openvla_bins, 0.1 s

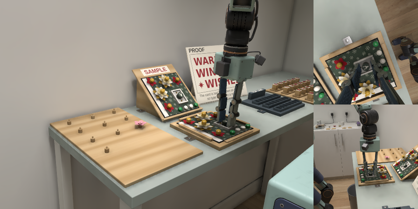R 203 35 875, -4 94 34, 53 31 -79, 29. Base. Camera 363, 4 -94 -34

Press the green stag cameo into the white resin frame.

128 126 127 128 128 128 54 128 128 128
